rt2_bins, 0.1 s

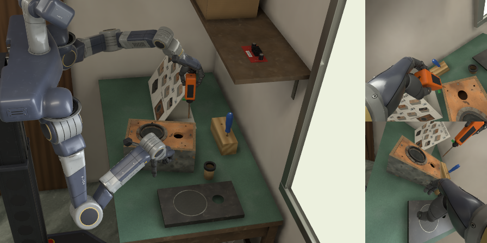R 408 -102 184, 0 0 -100, 51 86 0, 60, tips 15 9 124, 24 84 126, 6 85 126, -10 41 66, -21 40 59. L 591 181 361, 2 -4 -100, -100 0 -2, 34, tips 8 -21 123, 25 -68 125, 7 -72 125, -10 -43 56, -22 -41 51. Base. Camera 156 -1340 1415, 20 76 -62, 97 -22 6

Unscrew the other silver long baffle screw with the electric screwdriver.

0 128 128 128 128 128 128 93 128 128 128 128 128 128 128 128 128 128 128 128 128 128 128 132 142 132 128 128 128 203 128 128 128 128 128 128 128 128 128 128 128 128 128 128 128 128 128 128
